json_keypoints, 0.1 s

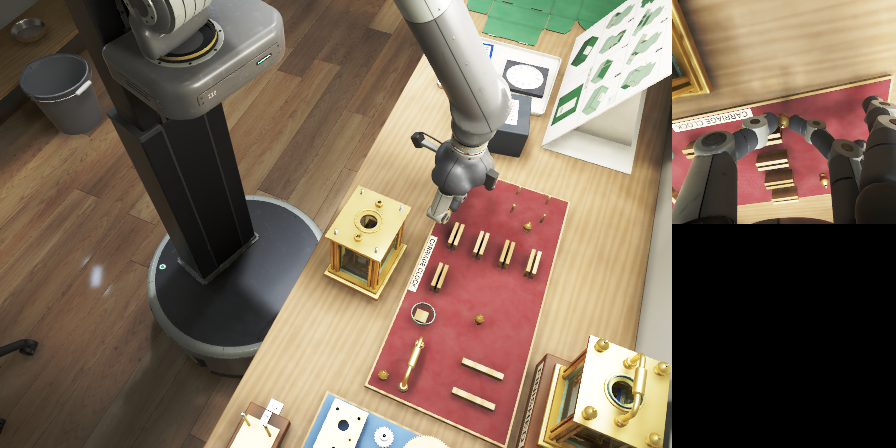R 561 179 50, 0 0 -100, -3 100 0, 11, tips 0 -19 175, 30 100 174, 0 15 177, -30 104 172. Base. Camera 799 -410 885, -38 41 -83, 75 66 -1
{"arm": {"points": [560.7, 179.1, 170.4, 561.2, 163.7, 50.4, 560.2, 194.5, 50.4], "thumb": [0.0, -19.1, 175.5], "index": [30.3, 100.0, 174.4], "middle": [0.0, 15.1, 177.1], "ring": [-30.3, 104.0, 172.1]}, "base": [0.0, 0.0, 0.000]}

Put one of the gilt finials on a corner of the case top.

{"arm": {"points": [560.9, 179.2, 178.3, 561.1, 169.2, 58.3, 560.5, 189.2, 58.3], "thumb": [0.0, -12.2, 173.3], "index": [30.3, 98.8, 175.2], "middle": [0.0, 5.2, 173.0], "ring": [-30.3, 99.0, 174.2]}, "base": [-0.1, 0.0, 0.000]}
